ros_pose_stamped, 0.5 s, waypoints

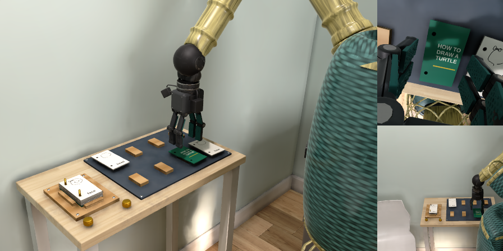R 548 -43 69, 1 1 -100, -37 -93 -1, 65. Camera 119 872 551, 38 -83 -40, -90 -43 3
pose: {position: {x: 0.5479, y: -0.0426, z: 0.0690}, orientation: {x: -0.983, y: 0.186, z: -0.005, w: 0.005}}
gripper: {position: 0.0651}

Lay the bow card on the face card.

pose: {position: {x: 0.5121, y: -0.1180, z: 0.0511}, orientation: {x: -0.982, y: 0.190, z: -0.002, w: 0.000}}
